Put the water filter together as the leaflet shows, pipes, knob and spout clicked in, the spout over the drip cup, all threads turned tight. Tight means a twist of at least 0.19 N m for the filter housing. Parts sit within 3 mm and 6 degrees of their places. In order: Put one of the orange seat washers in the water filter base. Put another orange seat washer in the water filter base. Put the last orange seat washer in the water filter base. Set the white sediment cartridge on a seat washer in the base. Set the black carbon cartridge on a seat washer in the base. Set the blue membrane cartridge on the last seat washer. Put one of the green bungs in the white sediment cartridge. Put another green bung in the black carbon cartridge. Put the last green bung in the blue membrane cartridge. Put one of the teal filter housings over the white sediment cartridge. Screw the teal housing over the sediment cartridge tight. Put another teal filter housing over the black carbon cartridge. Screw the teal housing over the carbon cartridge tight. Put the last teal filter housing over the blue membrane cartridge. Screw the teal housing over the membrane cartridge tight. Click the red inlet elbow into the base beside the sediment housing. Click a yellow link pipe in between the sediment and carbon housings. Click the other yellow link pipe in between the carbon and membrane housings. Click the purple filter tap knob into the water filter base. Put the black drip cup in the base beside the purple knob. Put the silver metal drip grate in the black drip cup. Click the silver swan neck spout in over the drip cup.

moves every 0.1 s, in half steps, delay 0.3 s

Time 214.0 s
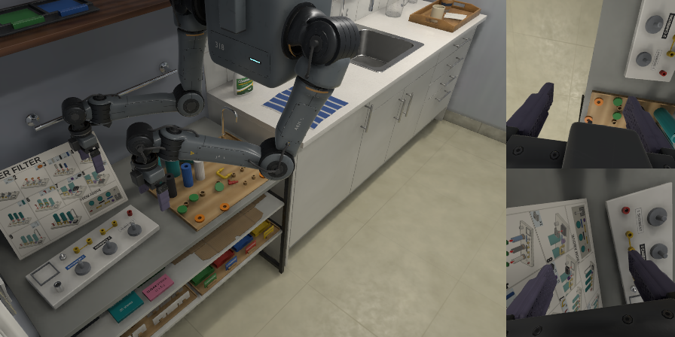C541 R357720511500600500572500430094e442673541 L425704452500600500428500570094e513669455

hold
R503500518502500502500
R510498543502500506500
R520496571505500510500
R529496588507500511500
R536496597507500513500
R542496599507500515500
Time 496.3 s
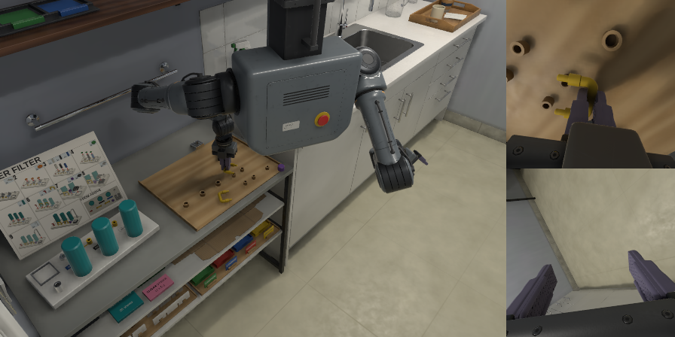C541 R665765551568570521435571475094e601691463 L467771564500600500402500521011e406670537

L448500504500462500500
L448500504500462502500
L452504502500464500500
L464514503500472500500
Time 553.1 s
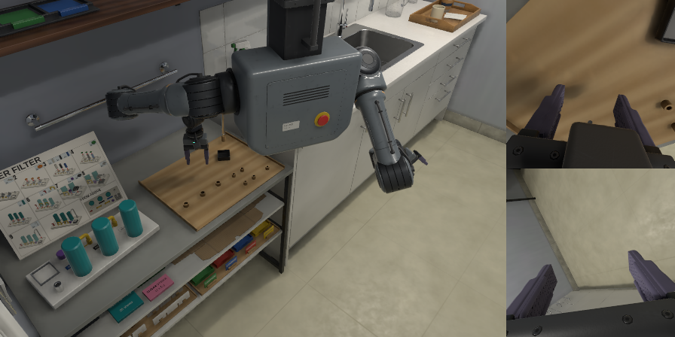C541 R665765551569570520435571474094e601691463 L442763567500600495600501503070e393665521

L568508577504496500500e567514563
L555506564504498500500e556508550
L542504547504498500503
L520502524
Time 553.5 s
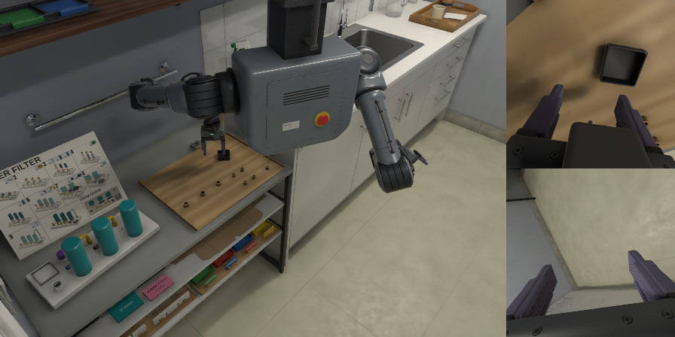C541 R665765551569570520435571475094e601691463 L457765585500600498600500506070e406667538

hold
hold
hold
hold
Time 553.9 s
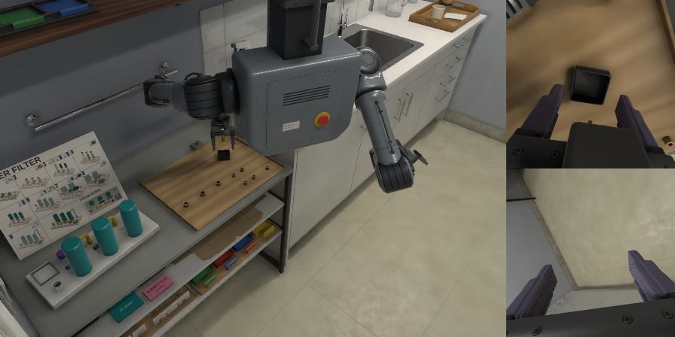C541 R665765551569570521435571475094e601691463 L465766593500600500600500508073e416669546

L500524498
L500548496
L500550496
L500536500
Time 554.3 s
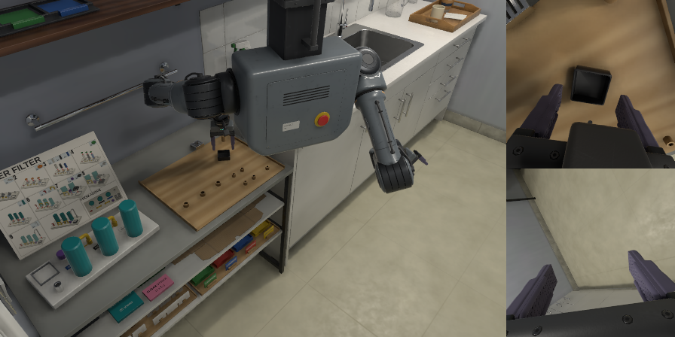C541 R665765551569570520435571475094e601691463 L465766593500600500600500508073e416669546

L500518500
L500506500
hold
L500500500500500500495
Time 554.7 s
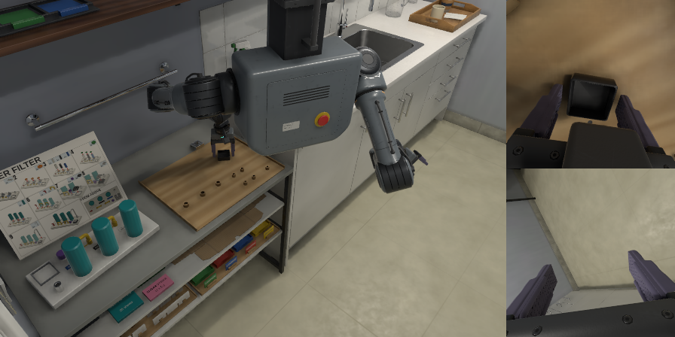C541 R665765551569570520435571475094e601691463 L465776593500600500600500508073e419674546

hold
hold
hold
L500500500500500500495
hold
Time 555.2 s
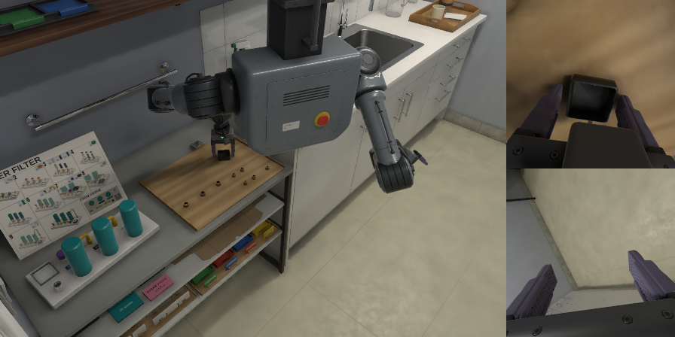C541 R665765551569570520435571475094e601691463 L465776593500600500600500508069e419674545

L500500500500500500495
hold
L500500500500500500495
hold
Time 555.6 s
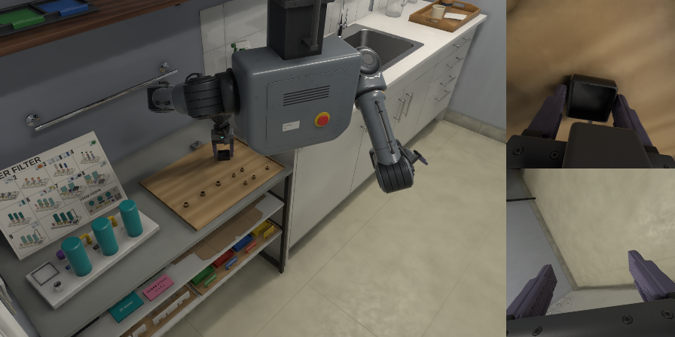C541 R665765551569570520435571475094e601691463 L465776593500600500600500508058e419674545

L500500500500500500495
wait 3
L496472496
L485450487500498500500
L455456468500494500500
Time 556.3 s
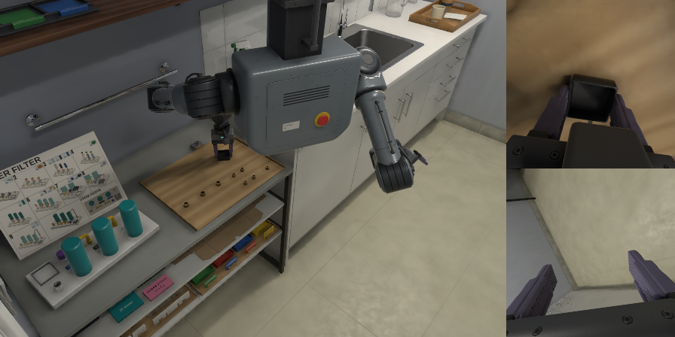C541 R665765551569570520435571475094e601691463 L465776593500600500600500508055e419674545

L429474444500490500500e427478446
L416486433500488500500e422478432
L414490431498488500500e428480424
L416490433498490500500e435480421
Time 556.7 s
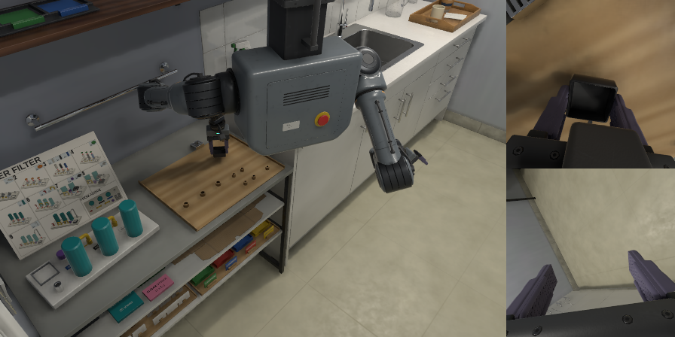C541 R665765551569570521435571475094e601691463 L458768588500600500599500511055e412671542

L414490435500490500500e441476419
L414490433500488500500
L414490433500488500500
L416490433500488500500
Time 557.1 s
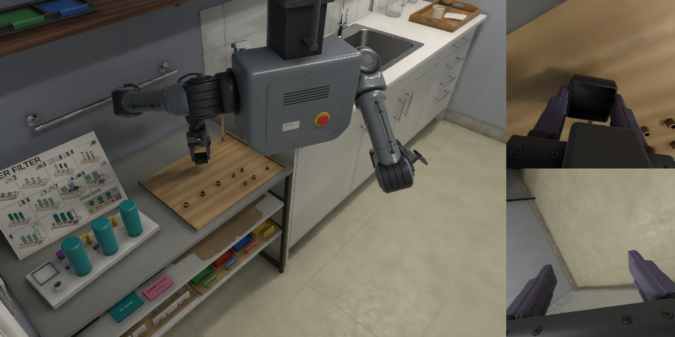C541 R665765551568570521435571475094e601691463 L439765573500600500598500519055e396666526

L416490433500490500500
L414490433500490500500
L414490431498488500500
L418490430500488500500
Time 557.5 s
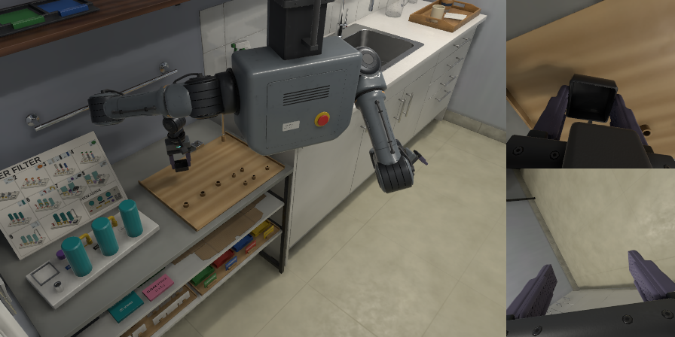C541 R665765551568570521435571475094e601691463 L420763558500600500596500528055e385660506

L420490428500488500500
L422490426500488500500
L422490424500490500500
L425490422500490500500
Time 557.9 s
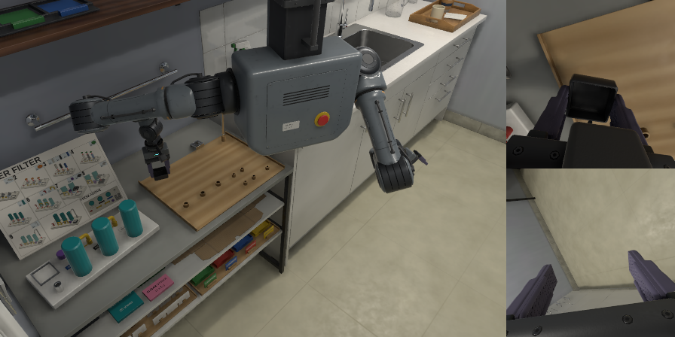C541 R665765551568570521435571475094e601691463 L402760543500600500593500536055e380654486

L429490420500488500500
L431490417500488500500
L433490415500488500500
L437490413500488500500
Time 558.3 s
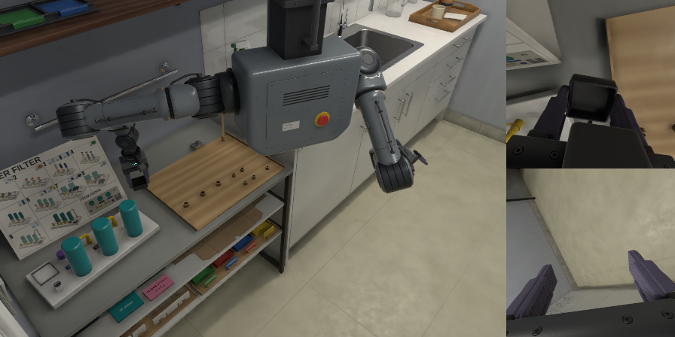C541 R665765551568570521435571474094e601691463 L385758526500600500590500544055e380646468

L439490411500488500500e520474444
L443490410500490500500e520476448
L444488408500490500500e522476452
L444488408500488502500
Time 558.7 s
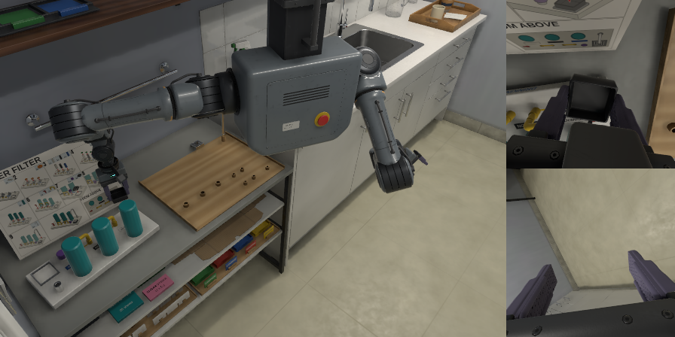C541 R665765551568570521435571474094e601691463 L370756507500600500585500552055e384638454

L446492406498488500500
L446490406498488500500
L446490406500488500500
L446490406500490500500
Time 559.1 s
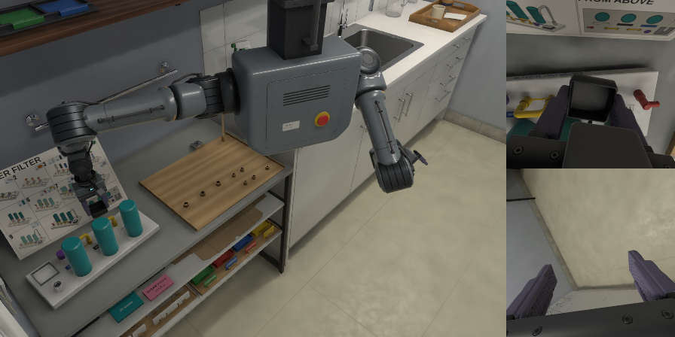C541 R665765551568570521435571474094e601691463 L358754487500600500581500559055e388633444

L446490406500490502500
L446488406500488502500
L446490406500488500500
L446500408500488500500
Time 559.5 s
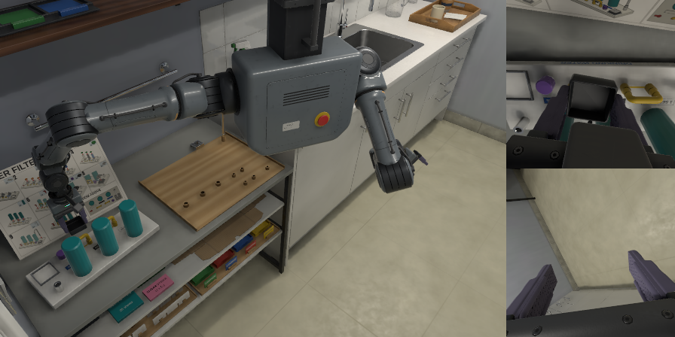C541 R665765551568570520435571474094e601691463 L346752466500600500576500566055e391629439

L449514412498488500500
L458544423498488500500
L465568443500490502500
L479570470500492502500
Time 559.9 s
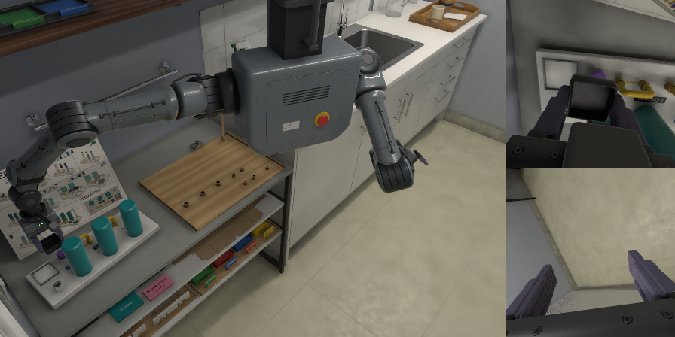C541 R665765551568570520435571474094e601691463 L334751445500600500569500572055e391629439

L493558491
L500534500
hold
hold
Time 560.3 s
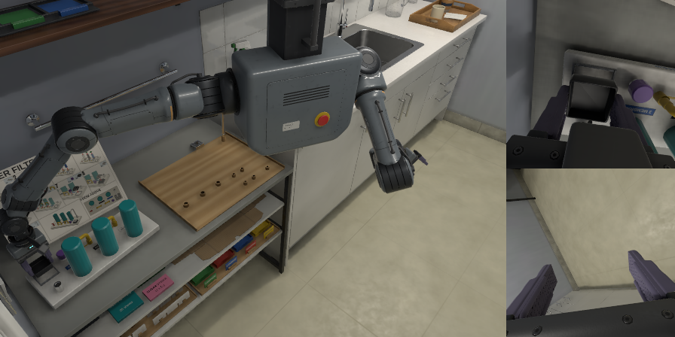C541 R665765551569570521435571474094e601691463 L327764435500600500564500577055e386640449

hold
L500508502
L502516502
L502518502
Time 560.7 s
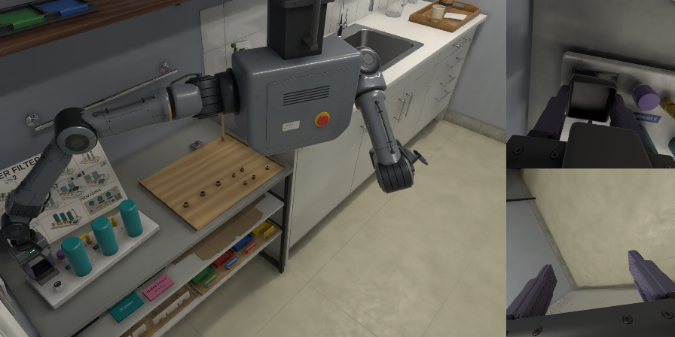C541 R665765550569570520435571474094e601691463 L327766435500600500564500577055e385643453

L500516500
L500510498
hold
hold
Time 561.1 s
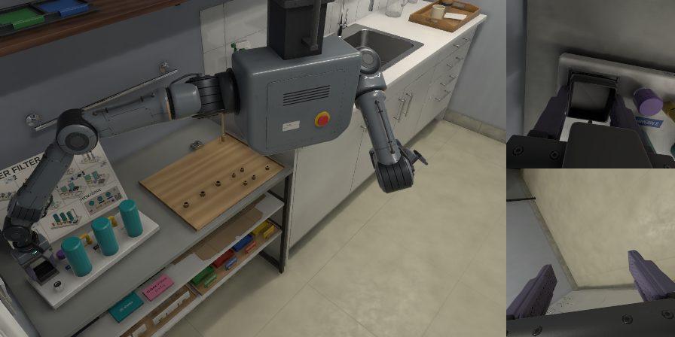C541 R665765551569570520435571475094e601691463 L328770435500600500564500577055e384646456

hold
L500500500500500500517
hold
hold
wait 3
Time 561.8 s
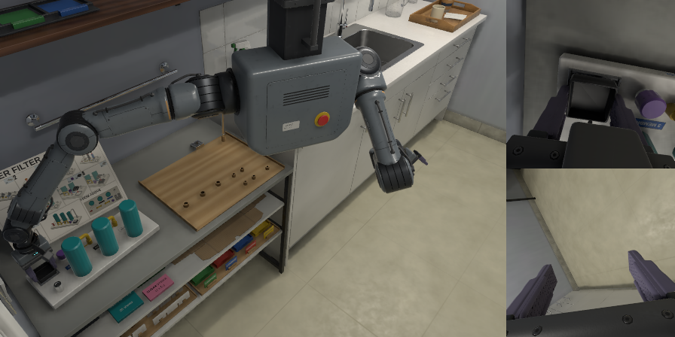C541 R665765551569570520435571475094e601691463 L328770435500600500564500577055e384648457

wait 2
L498478502
L502458506
Re500500500 L518448525e521446440
L530446546e524444444
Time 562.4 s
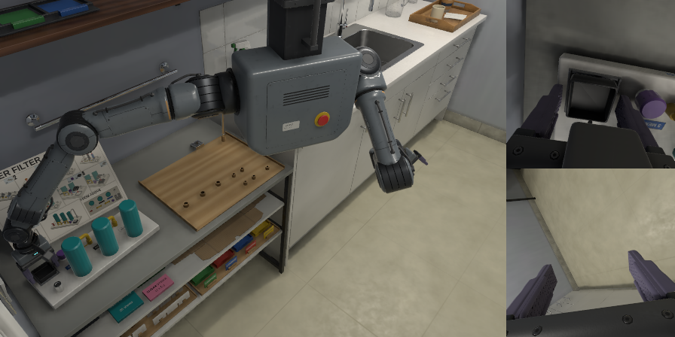C541 R665765551569570520435571475094e601691463 L328770435500600500564500577072e384648457

L535444561500500498500e524448454
L538448567
L540450567
L540452567
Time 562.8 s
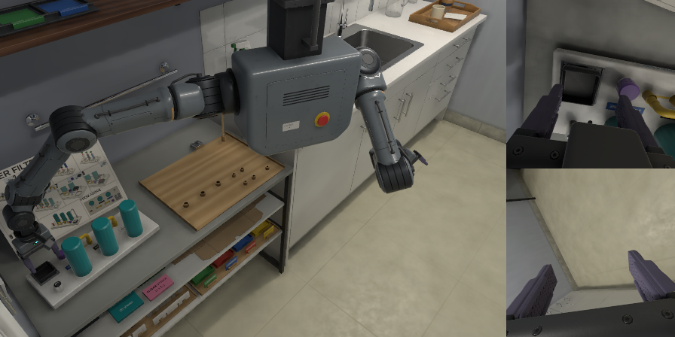C541 R665765550569570520435571474094e601691463 L331760440500600500564500577072e388636445

L540452567
L537454565
L530464554
L521474538
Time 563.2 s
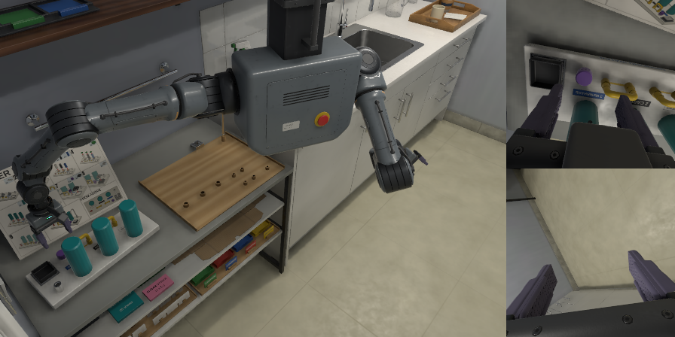C541 R665765551569570520435571474094e601691463 L339748455500600500564500577072e393628437

L512486519500500500500
hold
hold
hold
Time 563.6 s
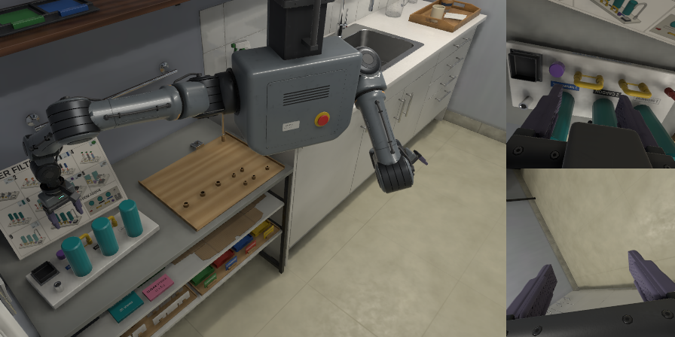C541 R665765551569570520435571475094e601691463 L346740466500600500564500577072e395624434

hold
L500500504
L505504512500506498500
L512508529502518496500e493514507
L524514550503532494500e489520511
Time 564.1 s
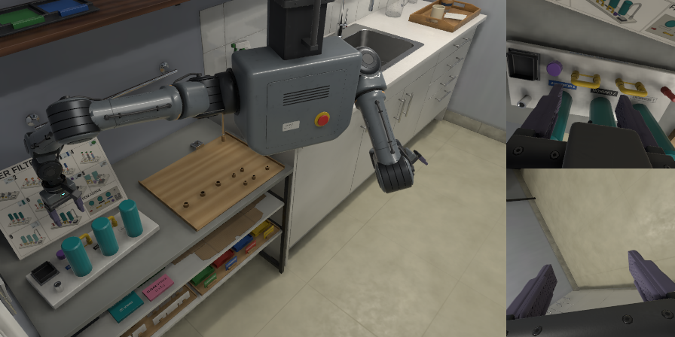C541 R665765551569570520435571475094e601691463 L347739467500600500564500577072e396624434

L536516571503544494500e484524519
L546518591505558492500e478528528
L555514606507570489500e473532538
L566510617507580491500e472536544
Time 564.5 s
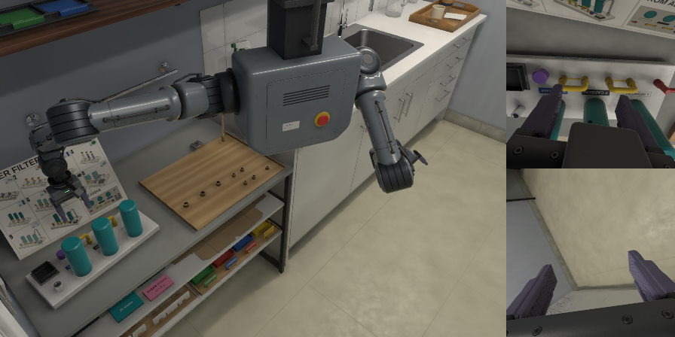C541 R665765550569570520435571474094e601691463 L351742475504600501576496565072e394626436

L572502623509590493500e470534551
L576494624511598493500e471532561
L578484624512602495500e471528569
L578476618512606499500
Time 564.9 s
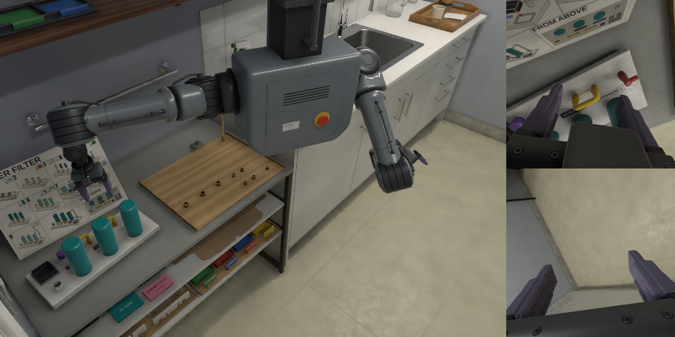C541 R665765551569570520435571475094e601691463 L364744499511599502598489514072e389633444

L577468610512608501500
L574462598512608503500
L569458589512606505500e484504574
L560456575511598507500e486496575
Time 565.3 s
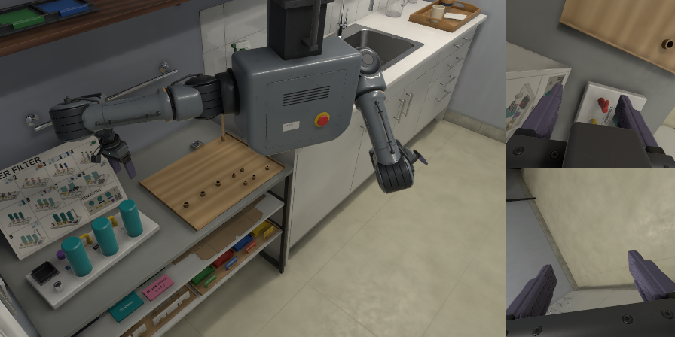C541 R665765551569570520435571475094e601691463 L381740526514599500578489438072e383639458

L552456566509590509500e492494569
L544460553507580509500e495496561
L537466541505570510500e498494550
L529472534503556510500e500492544
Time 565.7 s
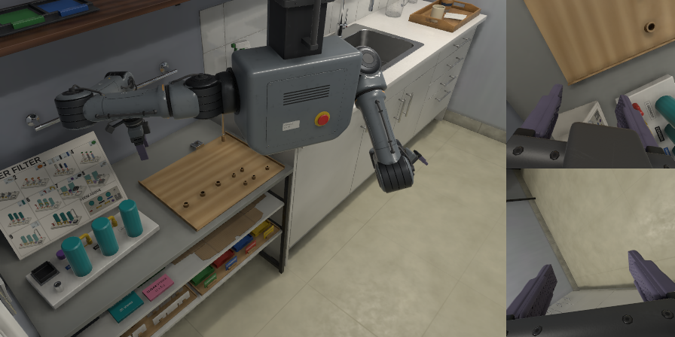C541 R665765551569570520435571475094e601691463 L396731544509600499512498401072e379641474

L520478524503542508500
L513484515502526504500
L506492505500512500500
hold
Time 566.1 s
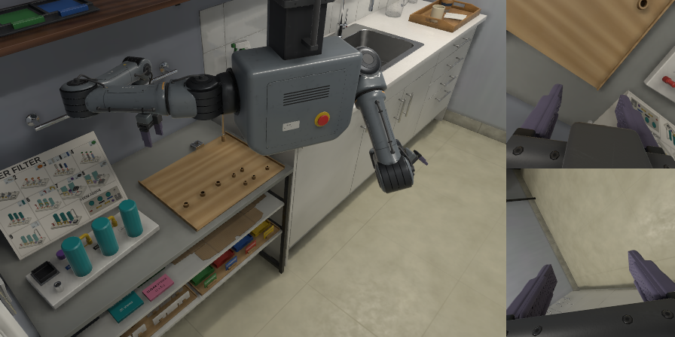C541 R665765551569570520435571475094e601691463 L403723553501600500463500407072e379639486

L500500500500500500500
hold
hold
L503506508502490498500
